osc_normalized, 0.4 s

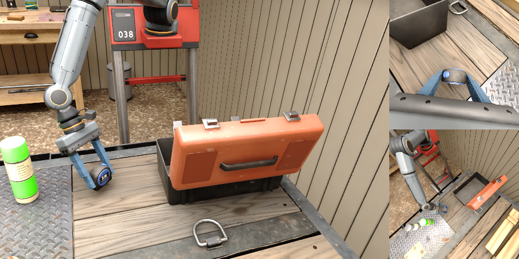R 617 -338 54, 37 33 -87, 68 -73 1, 72. Camera 1423 -349 713, -80 31 -52, 32 94 7

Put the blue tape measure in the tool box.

[-0.002, 0.002, 0.117, 0.000, 0.000, 0.000, 0.06]
